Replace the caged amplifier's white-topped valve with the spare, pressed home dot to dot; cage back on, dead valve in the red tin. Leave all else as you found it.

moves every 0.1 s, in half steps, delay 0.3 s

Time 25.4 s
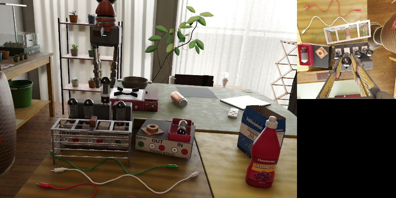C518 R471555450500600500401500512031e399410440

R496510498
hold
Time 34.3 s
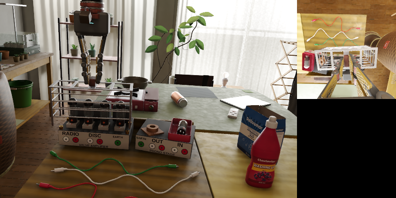C518 R466541428500600499400500497016e387404432

R489524563
R494528530
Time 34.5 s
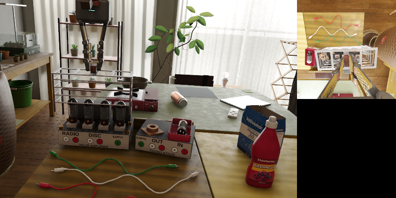C518 R466535437500600499400500499016e382402435

R497518508
R496506500502502500500
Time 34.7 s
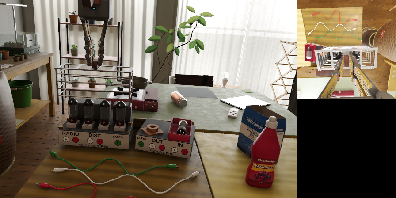C518 R465535447500600499400500502016e382402438

hold
hold
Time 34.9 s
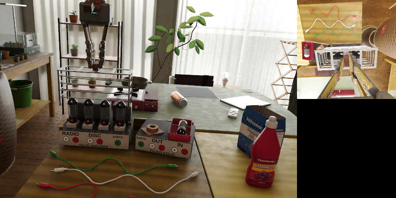C518 R464538451500600499400500503016e384403439

R498510500
R498528498
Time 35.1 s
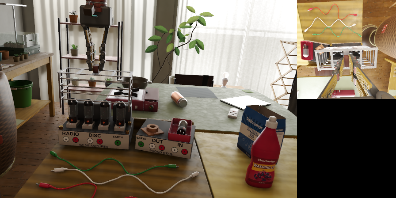C518 R465539451500600500400500503016e384403439

R498552498
R498560498
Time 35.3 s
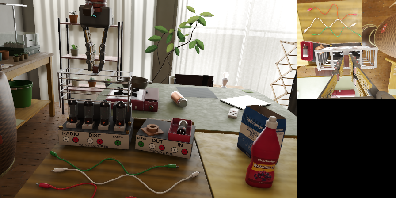C518 R464540451500600500400500504016e384403439

R496556498
R496540498
